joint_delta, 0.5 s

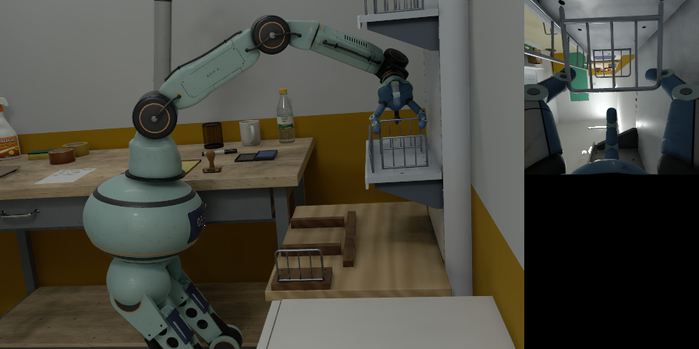R joints -15 47 61 116 -91 -118, 615 -63 1084, 3 -91 -42, 84 -21 50, 93, tips 0 -64 146, 53 30 146, -33 19 145. Torso joints 275. Base. Camera 563 -1673 1337, -18 96 -23, 98 16 -9

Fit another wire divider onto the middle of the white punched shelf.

R500507503500505509485t499513501i487484500m500500500
